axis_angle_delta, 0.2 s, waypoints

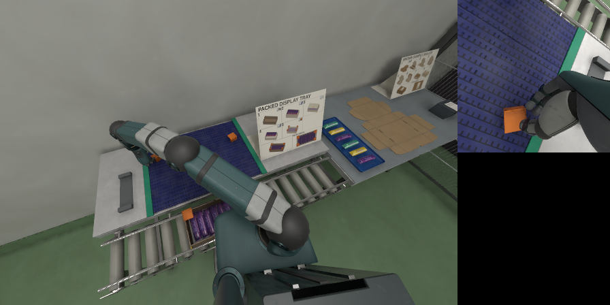R 497 515 930, 60 0 -80, -80 0 -60, 18, tips 15 30 124, 21 63 125, 4 63 125. Base. Head -7 56. Camera 11 165 1607, 56 -7 -83, -12 -99 0

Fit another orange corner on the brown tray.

position: 0.0 0.1 -1.8; rotation: 0.34 -0.48 -0.81 0.1; thumb: 0.0 -0.1 0.0; middle: 0.0 0.0 0.0
base: 0.0 0.0 0.0
